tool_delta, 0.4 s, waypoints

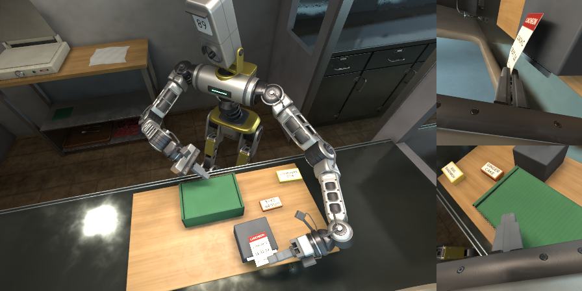R -74 665 394, 70 65 -30, -40 0 -92, 0. L 135 701 121, -90 38 -23, 36 93 10, 0. Base. Camera 1731, -3 78 63, 100 4 0

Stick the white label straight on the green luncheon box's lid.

R500500500 L620445532500501500501 B500500500
